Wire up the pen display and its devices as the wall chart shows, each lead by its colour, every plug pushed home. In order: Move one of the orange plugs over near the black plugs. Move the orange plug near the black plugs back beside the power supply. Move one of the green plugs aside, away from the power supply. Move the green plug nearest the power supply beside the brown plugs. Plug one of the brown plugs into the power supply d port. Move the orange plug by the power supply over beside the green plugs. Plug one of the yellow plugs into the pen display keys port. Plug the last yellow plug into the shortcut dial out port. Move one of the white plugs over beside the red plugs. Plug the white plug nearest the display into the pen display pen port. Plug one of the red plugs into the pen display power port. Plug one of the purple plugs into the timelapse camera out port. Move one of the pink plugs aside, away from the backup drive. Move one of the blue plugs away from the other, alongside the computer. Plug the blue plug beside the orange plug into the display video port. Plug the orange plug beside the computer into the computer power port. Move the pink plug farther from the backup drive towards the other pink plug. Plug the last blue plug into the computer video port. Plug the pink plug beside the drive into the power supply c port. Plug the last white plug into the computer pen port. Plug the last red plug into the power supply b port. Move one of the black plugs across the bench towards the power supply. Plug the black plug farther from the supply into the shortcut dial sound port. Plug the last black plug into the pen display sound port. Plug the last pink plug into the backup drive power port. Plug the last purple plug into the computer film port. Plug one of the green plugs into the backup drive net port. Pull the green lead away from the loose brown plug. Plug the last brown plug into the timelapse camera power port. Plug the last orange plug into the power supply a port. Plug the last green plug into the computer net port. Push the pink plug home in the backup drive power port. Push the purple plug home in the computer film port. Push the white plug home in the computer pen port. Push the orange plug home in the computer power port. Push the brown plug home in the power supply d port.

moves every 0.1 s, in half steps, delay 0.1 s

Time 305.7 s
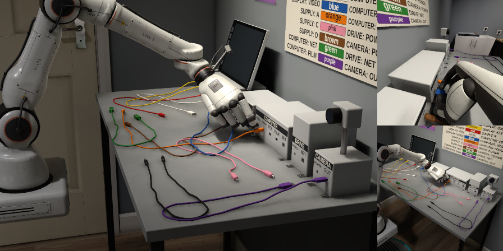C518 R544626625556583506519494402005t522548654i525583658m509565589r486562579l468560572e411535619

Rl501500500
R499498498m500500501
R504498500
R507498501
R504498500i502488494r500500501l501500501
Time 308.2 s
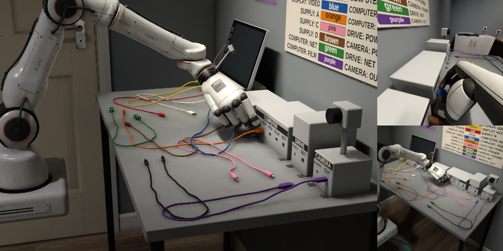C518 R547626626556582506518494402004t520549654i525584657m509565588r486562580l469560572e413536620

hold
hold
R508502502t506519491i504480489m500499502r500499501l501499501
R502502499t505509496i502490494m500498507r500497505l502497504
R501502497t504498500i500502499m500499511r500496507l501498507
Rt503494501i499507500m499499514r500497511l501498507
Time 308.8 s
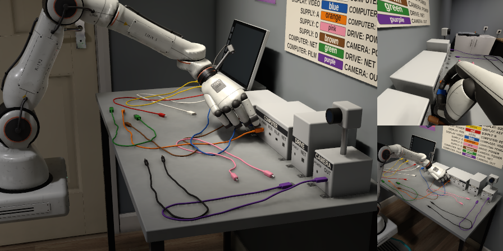C518 R546626625556582506519494402004t522548653i526584656m509563595r486559584l470557576e412536620

Rt503494501i499508500m500497507
Rt502495501i499507500m500499505r500500506l500499502
Rt501495501m500500502r500500503l500500502
Rl500500502
Ri499502501l500500503
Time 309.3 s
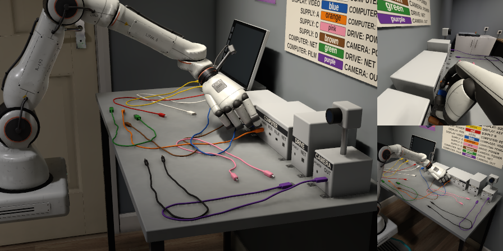C518 R547626625556583506519494402012t525543654i525592655m509561605r486557594l469556582e413536620

Rt500496501
R498500501i499502502
Ri499501502l501499501
hold
hold
R486504499501508506500
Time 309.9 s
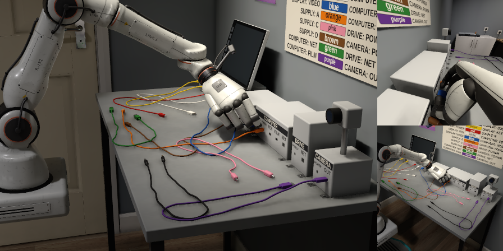C518 R547626625556583506519494402013t525543654i524592657m509561605r486557594l470555585e413536620

R470506496502516512500
R469508496502518512500t499497501i500500501
R473508496503516510500t498497501
R480506497502512508500i500499499
R483504498501508506500i500499499
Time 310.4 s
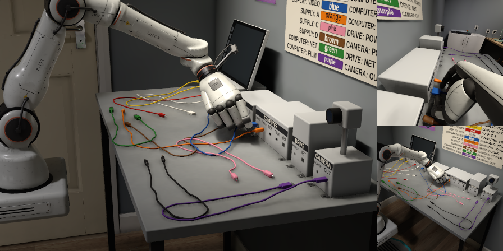C518 R541628624549587501507497400015t525541655i524592658m509561605r486557594l470555585e414537621

R490502499500504504500i500499499
Rt500502500
hold
Rt500502499
hold
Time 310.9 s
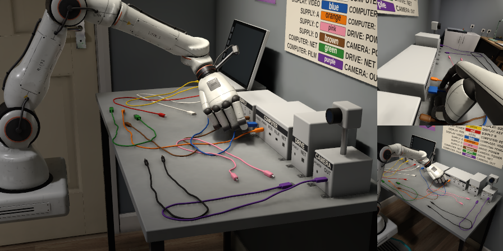C518 R539628624547588500505497400014t524542655i524592657m509561605r486557594l470555585e414537621

Rt500503500i500496500
Rt500504500i501494500
hold
Rt500503500i501494500
Rt500502500i500494500
Rt500502500i500494500
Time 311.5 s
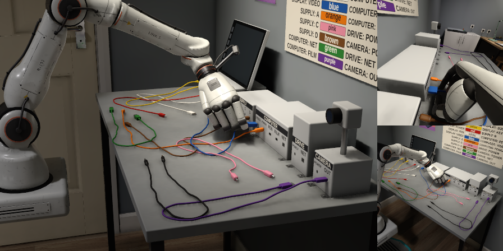C518 R539628624547588500505497400006t524546655i525585657m509561605r486557594l470555585e414537621

Rt500503500i501494500
Rt500504500i501494500
Rt500504500i501494500
Rt500505499i500495499
Rt500501499i500498498
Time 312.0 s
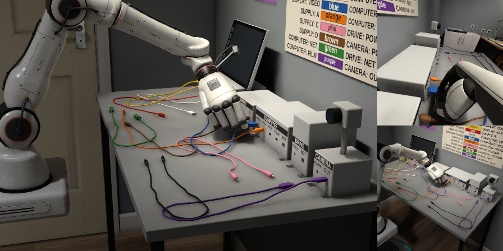C518 R539629624547588500505497400000t524551655i526576658m509561605r486557594l470555585e414537621

Rt501507496i501492495m500500498r500500497l500501498
Rt502509496i502489494m500500495r500500496l501500496
Rr500500496l501501496
Rt502509497m500500495r500500496l501501496
Rt502511495i502489494m500500496r500500496l501501496
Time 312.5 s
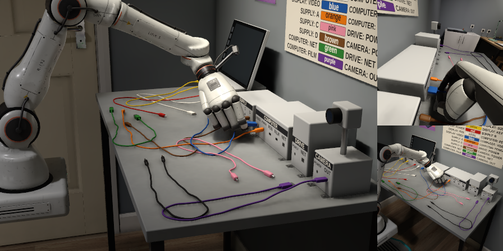C518 R539628624547588500505497400000t524554653i527573656m509561600r486557590l470556581e414537621

Rt502514494i503487492m500500496r500500496
Rt502516493i503485491m500500496r500501496l500501497
Rt503517492i504483490m500500496r500501496l500501497
Rt503519490i504481488m500500496r499501496l500501497
Rm500501496r499501497l500501497
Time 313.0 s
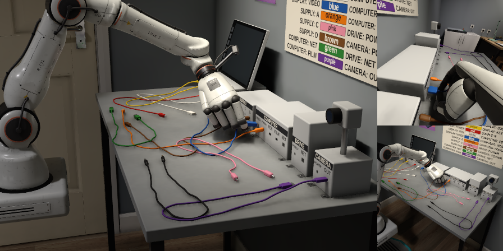C518 R539628624547588500505497400000t525555653i527573656m509562594r486558583l470558575e414537621

R502498499r499501497
R508500498m500502498r500502498l500501498
R514502497m500502498l500501499
Rt503519491r500502499
Rr499502499
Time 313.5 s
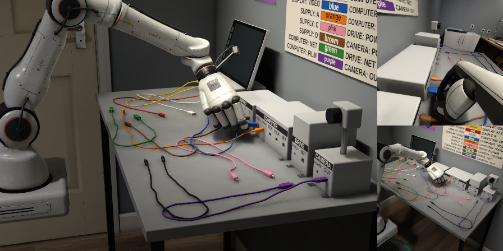C518 R539629624547588500504497400000t524555652i527572655m509564589r486559580l469559572e415537622

hold
hold
R515500499
R519500497
R519500497
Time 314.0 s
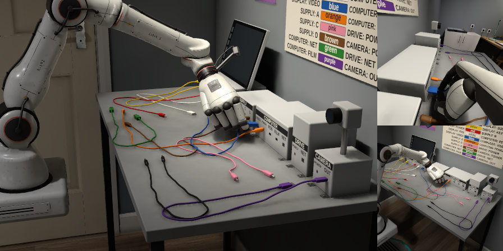C518 R540629623547588500505497400000t523556652i527572655m509564589r485561579l469560572e416538622

hold
hold
R513496500
R515496499
hold
hold
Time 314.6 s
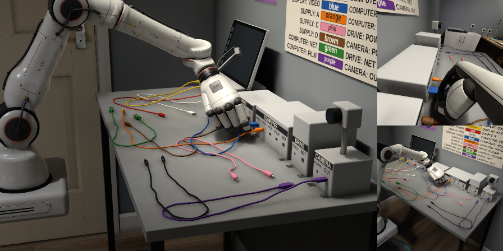C518 R541630623547588500505498400000t522556652i527572655m509564589r485561579l469560572e416538622

R512496501
R507498501t504515493i503485491m500499502r500500501l501499501
R501500502t503506498i501496497m499501505r500500505l500500504
R498496501t502497501i499508500m499498512r500497511l501498506
R497492499t501494502i498511501m500498513r500498507l501497510
R497492499t502493503i498512502r500499504
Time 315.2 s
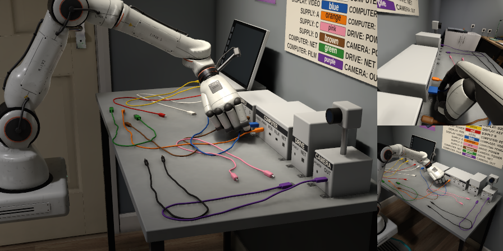C518 R541630623547588500505497400000t523555653i527577655m509563598r486559587l469558577e415537622

Rt503494502i499507502m500499505r500500503
Rt502496501i499504501m500500503l501500502
Rt502497501r500500503l501499502
R494492497t501496500i499504500r500499502
R470464491501500502500t501495500i499505500r500499502
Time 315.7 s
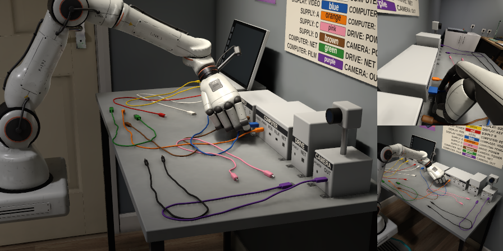C518 R540629624547588500505497400006t525547655i525585657m509562606r486558592l470555585e415537622

R445436482502502504500t499498499
R431436465504508507500t499501500i500501500
R436458444505518509500i500498500
R469478421503532505500
R504490407500546504500
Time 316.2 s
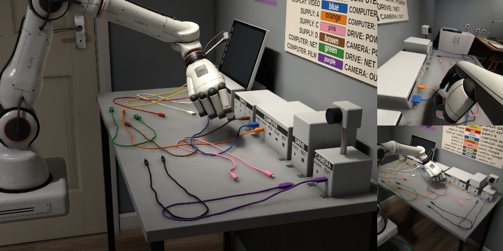C518 R526616614543590498495500400009t525545655i525589657m509562606r486557593l470555585e403532615

R526498400499554503500
R530500400498554501500
R532502399498554501500
R531504397498554501500
R531514397500552500500
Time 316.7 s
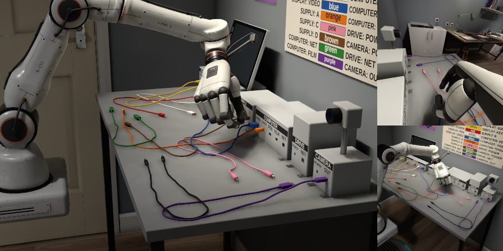C518 R533615586536591479449500414008t525545655i525588657m509562606r486557593l470555585e425542613

R529522402499550498500
R525524416497544499500
R521522430497536499500
R515518449497524499500
R510514463497518499500
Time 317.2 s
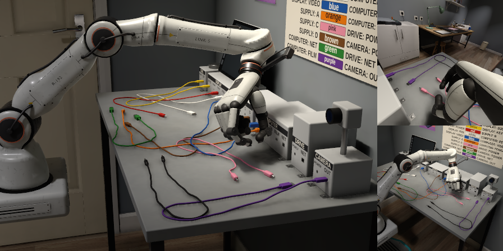C518 R540620563525591467420500441008t525545655i525588657m509562606r486557593l470555585e446560606

R504508482
R501502493499502498500
hold
hold
R510520481502508499500
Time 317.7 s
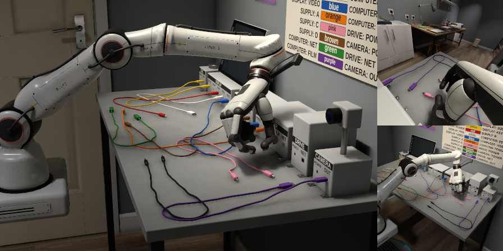C518 R541622560523591465416500445008t525545655i525588657m509562606r486557593l470555585e448563605

R521538464504514498500
R520548462502512499500
R514536475501508497500
R505528488
R500524496
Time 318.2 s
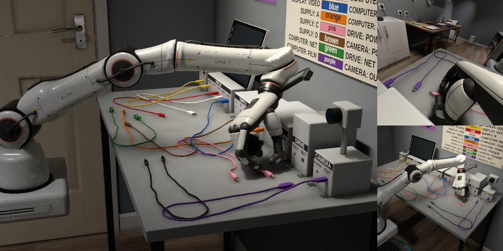C518 R545631553521591465412502453008t525545655i525588657m509562606r486557593l470555585e456577601

R500516500
R500512500
hold
Rt500499500
Rt500502499i501498499m500500498r500500499l500501498
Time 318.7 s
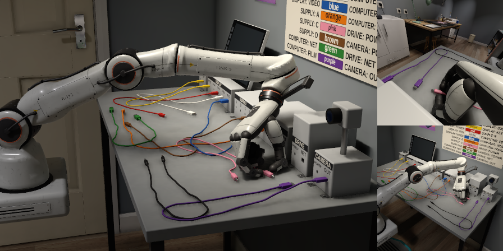C518 R545635553521591464412502453008t525545655i525588656m509562606r486557593l470555585e456577601

Rt500504498i501495498m500499495r500500496l501500496
Rt500507497i501493497l501500496
Rt501512495i502488495m500500495r500500496l501501496
Rt502518492i503484492m500500495r500500496l501501496
Rt501514494i502487494m500500495r500501496
Rt501511496i502490496m500500496r500501496l500501497
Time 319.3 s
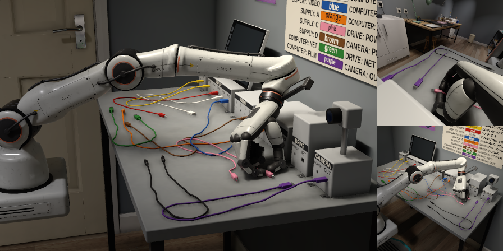C518 R545635552521591465412502453000t525552652i526581654m509561598r486557587l470556579e456577601

Rt500506498i501493498m500500496r500501496l500501497
Rm500500496r500501496l500501497
Rt501509496i502490495m500500496r500501496l500501497
Rt501512495i502489494m500501497l500501497
Rt501514494i502487493m500502498r499502498l500501498
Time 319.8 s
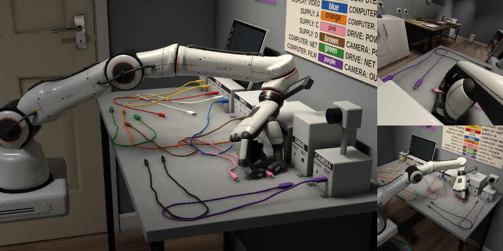C518 R545635553521591465412502453000t525552653i527581655m509561591r486558581l469558574e456577601

Rt502516493i503485492l500501499
Rt502517492i503484491m500502499r499502499
Rt502519491i503482490
Ri503481490
hold
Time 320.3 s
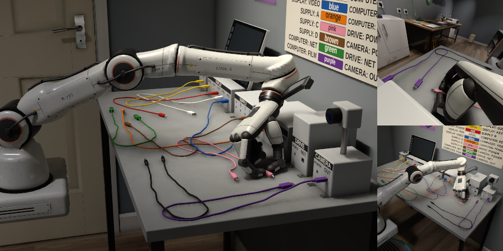C518 R545635553521591465412502453000t525553653i529581655m509564589r485560579l469559572e456577601

Rt502516493i501483491r500501499
R498498501t503518491i504481489
R500478500500490500500
R502458499500478500500
R504456498499468498500t503516492i503483490
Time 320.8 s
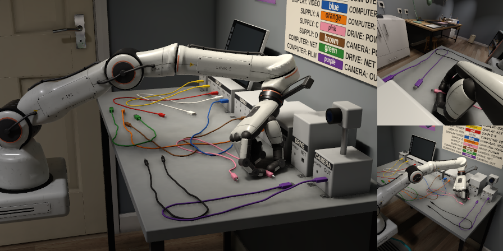C518 R546632552523591466414502448000t524553653i526581656m509564589r486561579l469559572e453571602

R504476498499464498500t503518491i503481489
R504486498499462498500
R504486500500462500500
R506486499500462500500
R505488497500464500500
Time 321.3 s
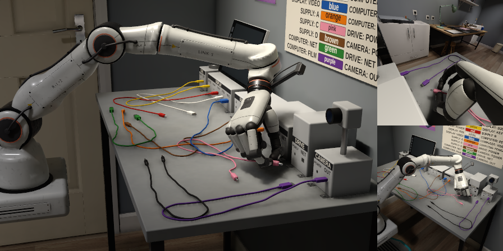C518 R548627552533591475437502423000t526553654i531580656m509564589r486561579l469559572e441555602

R504488498499464498500
R504486498499462498500
R500486500501462497500
R499488503502464499500
R498488508500464500500t503519490i499482488
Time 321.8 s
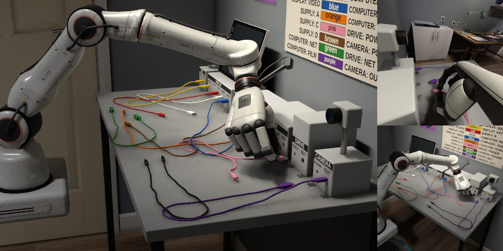C518 R550625553540591488467502406000t526553654i531580656m509564589r486561579l469559572e429545602

R496488509500462500500
R494488510500462500500
R494486510500462500500
R495488512501462497500
R494488510501462497500
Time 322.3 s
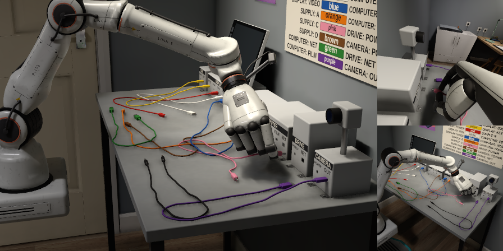C518 R549622556542591502502502400000t526553654i526580656m509564589r486561579l469559572e418537601

R494488510500464500500
R496488509500464500500
R496490509502462499500
R494490510502462499500
R495488512500464500500
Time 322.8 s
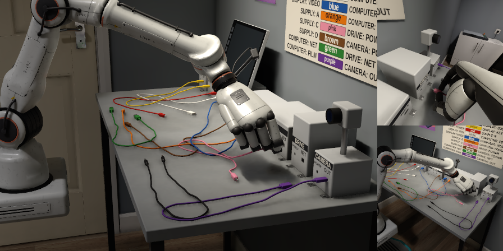C518 R548620560538591517536502407000t526553654i526580656m509564589r486561579l469559572e410534599

R494488514500464500500
R493490517503462501500
R492490523502462499500
R493488524502462499500
R491488530502462499500
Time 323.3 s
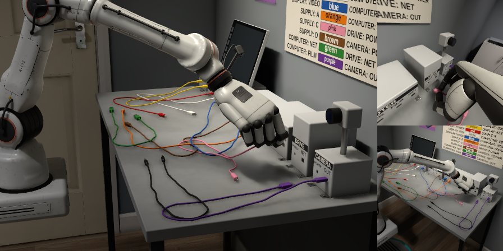C518 R547618566530591528566502425000t526553654i526580656m509564589r486561579l469559572e407533597

R491490530502462499500
R492490532502462499500
R492490532503462501500
R492490532503462501500
R492490532504462500500
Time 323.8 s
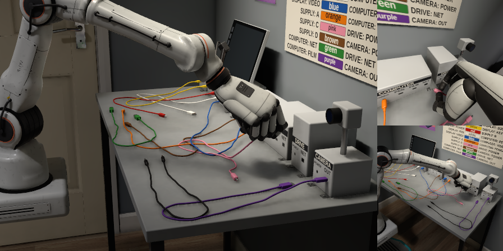C518 R544616575518591537588502452000t526553654i526580656m509564589r486561579l469559572e407533595

R490490533504462498500
R487492539502462499500
R485492549503464501500
R477494571503468501500
R469498590503472501500
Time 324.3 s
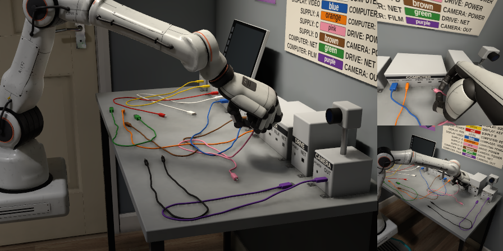C518 R540614586505591541599502484000t526553654i526580656m509564589r486561579l469559572e409534595

R464498601503478501500
R461500601503486501500
R459504601503490501500t502517491i504483490
R459506601t502518490
R457508601500502500500t502519490i502481488
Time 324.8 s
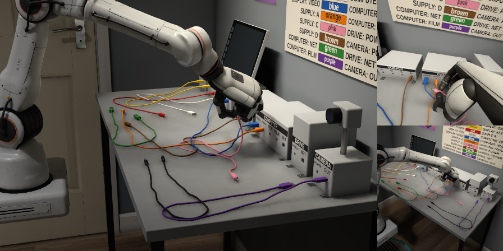C518 R530615613498591542600502499000t526553654i532580656m509564589r486561579l469559572e399530602

R456510596500508500500t502517491i496484489
R452512596500512500500t503518490i497482488
R456512587500514500500t504519490
R471506556502510499500i504482489
hold
